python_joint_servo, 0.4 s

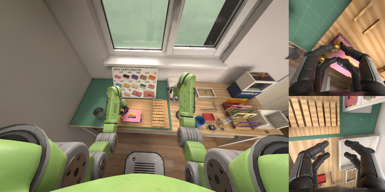R joints 4 -5 56 65 139 125 134, 573 -215 189, 25 4 -97, 97 -1 25, 39, tips 19 -28 147, 18 28 147, -18 28 147, -18 -28 147. L joints 3 1 25 79 129 144 -106, 466 195 69, -10 -10 -99, 67 -75 1, 16, tips 19 15 146, 18 -16 146, -18 -5 143, -18 5 143. Torso joints 775. Base. Head 2 55. Camera 105 3 831, 58 2 -82, 4 -100 0
right.servo_j([0.066, -0.093, 0.974, 1.131, 2.433, 2.187, 2.333])
right.gripper.move(0.039)
right.move_thumb(0.019, -0.028, 0.147)
right.move_index(0.018, 0.028, 0.147)
right.move_middle(-0.018, 0.028, 0.147)
right.move_ring(-0.018, -0.028, 0.147)
left.servo_j([0.056, 0.009, 0.435, 1.382, 2.254, 2.505, -1.856])
left.gripper.move(0.016)
left.move_thumb(0.019, 0.015, 0.146)
left.move_index(0.018, -0.016, 0.146)
left.move_middle(-0.018, -0.005, 0.143)
left.move_ring(-0.018, 0.005, 0.143)
torso.move(0.775)
base.move(0.000, 0.000, 0.000)
head.move(0.042, 0.954)

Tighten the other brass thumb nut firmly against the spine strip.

right.servo_j([0.065, -0.092, 0.974, 1.130, 2.433, 2.187, 2.334])
right.move_middle(-0.018, 0.027, 0.147)
left.servo_j([0.052, 0.001, 0.452, 1.370, 2.245, 2.501, -1.945])
left.gripper.move(0.001)
left.move_thumb(0.018, -0.001, 0.139)
left.move_index(0.018, 0.010, 0.134)
left.move_middle(-0.018, 0.011, 0.134)
left.move_ring(-0.018, -0.010, 0.134)
